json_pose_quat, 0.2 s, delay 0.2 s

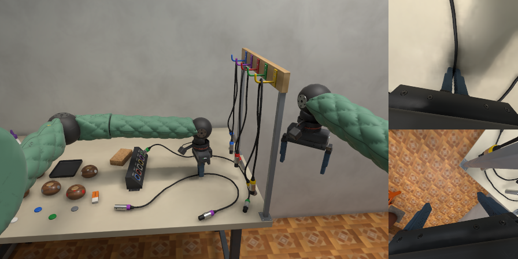R 850 -199 203, 0 0 -100, 0 100 0, 110. L 860 186 12, 0 0 -100, 65 76 0, 6. Camera 103 -313 644, 74 52 -43, 57 -82 -1
{"right": {"position": [0.850, -0.199, 0.203], "rotation": [0.001, 0.000, -1.000, 0.001], "gripper": 0.110}, "left": {"position": [0.860, 0.186, 0.012], "rotation": [0.001, -0.346, -0.938, 0.000], "gripper": 0.006}}

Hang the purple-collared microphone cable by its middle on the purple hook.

{"right": {"position": [0.850, -0.199, 0.202]}, "left": {"position": [0.860, 0.186, 0.021], "rotation": [0.001, -0.346, -0.938, 0.001], "gripper": 0.000}}
